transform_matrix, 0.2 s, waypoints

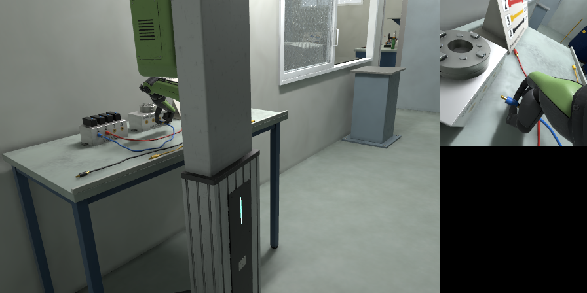R 505 -424 892, 19 18 -96, -19 -96 -21, 3, tips 18 33 106, 18 58 108, 7 45 63, -11 43 56. Base. Camera -657 828 1343, 52 -79 -32, -84 -54 -4
matrix: 0.962 -0.194 0.194 0.505 -0.229 -0.957 0.177 -0.424 0.152 -0.215 -0.965 0.892; gripper: 0.003; thumb: 0.018 0.033 0.106; index: 0.018 0.058 0.108; middle: 0.007 0.045 0.063; ring: -0.011 0.043 0.056
base: 0.000 0.000 0.000

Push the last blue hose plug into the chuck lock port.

matrix: 0.961 -0.194 0.197 0.503 -0.229 -0.958 0.175 -0.426 0.154 -0.214 -0.965 0.893; gripper: 0.000; thumb: 0.018 0.036 0.105; index: 0.019 0.054 0.105
base: 0.000 0.000 0.003
